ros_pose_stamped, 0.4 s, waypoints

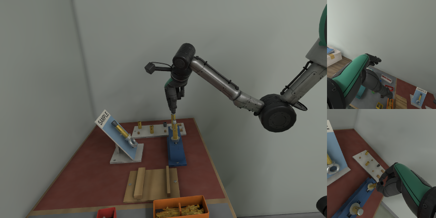R 466 -443 154, 0 -1 -100, 18 -98 1, 4, tips 15 34 124, 16 61 125, 7 45 70, -10 41 62, -21 40 56. L 393 118 569, 49 -63 -60, -82 -56 -8, 96, tips 15 12 123, 21 -106 124, 4 -106 125, -13 -107 122, -28 -104 102. Base. Camera 531 255 398, -4 -94 -33, -100 7 -7
right_pose: {position: {x: 0.4660, y: -0.4434, z: 0.1543}, orientation: {x: 0.996, y: 0.091, z: 0.000, w: 0.005}}
right_gripper: {position: 0.0040}
right_thumb: {thumb_x: 0.0155, thumb_y: 0.0340, thumb_z: 0.1244}
right_index: {index_x: 0.0161, index_y: 0.0610, index_z: 0.1252}
right_middle: {middle_x: 0.0066, middle_y: 0.0450, middle_z: 0.0700}
right_ring: {ring_x: -0.0101, ring_y: 0.0411, ring_z: 0.0623}
right_little: {little_x: -0.0212, little_y: 0.0401, little_z: 0.0562}
left_pose: {position: {x: 0.3934, y: 0.1178, z: 0.5687}, orientation: {x: 0.782, y: -0.434, z: 0.411, w: 0.175}}
left_gripper: {position: 0.0960}
left_thumb: {thumb_x: 0.0150, thumb_y: 0.0120, thumb_z: 0.1231}
left_index: {index_x: 0.0211, index_y: -0.1057, index_z: 0.1242}
left_middle: {middle_x: 0.0040, middle_y: -0.1062, middle_z: 0.1253}
left_ring: {ring_x: -0.0126, ring_y: -0.1069, ring_z: 0.1215}
left_little: {little_x: -0.0281, little_y: -0.1044, little_z: 0.1022}
base: {forward: 0.0000, left: 0.0000, turn_left: 0.000}

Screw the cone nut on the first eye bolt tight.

right_pose: {position: {x: 0.4659, y: -0.4433, z: 0.1545}, orientation: {x: 0.996, y: 0.091, z: 0.000, w: 0.004}}
right_gripper: {position: 0.0106}
right_thumb: {thumb_x: 0.0114, thumb_y: 0.0295, thumb_z: 0.1238}
right_index: {index_x: 0.0196, index_y: 0.0654, index_z: 0.1253}
right_middle: {middle_x: 0.0066, middle_y: 0.0449, middle_z: 0.0700}
right_ring: {ring_x: -0.0102, ring_y: 0.0410, ring_z: 0.0615}
right_little: {little_x: -0.0208, little_y: 0.0402, little_z: 0.0562}
left_pose: {position: {x: 0.3932, y: 0.1178, z: 0.5687}, orientation: {x: 0.782, y: -0.434, z: 0.411, w: 0.175}}
base: {forward: 0.0001, left: -0.0001, turn_left: 0.000}
